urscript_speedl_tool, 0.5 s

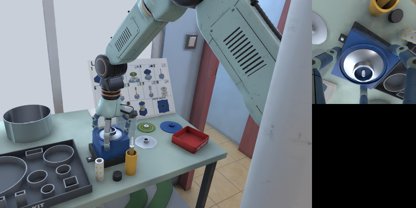R -119 420 624, 0 100 0, -85 0 -52, 107, tips 0 -57 147, 56 31 147, -55 31 147. Camera 503, 4 41 91, 99 -10 0

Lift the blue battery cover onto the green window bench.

speedl(in_tool([0.000, 0.000, -0.103, 0.00, 0.00, 0.00]), a=5)
rq_move(92)
set_thumb([0.000, 0.007, -0.001])
set_index([-0.010, -0.004, -0.001])
set_middle([0.008, -0.005, -0.002])
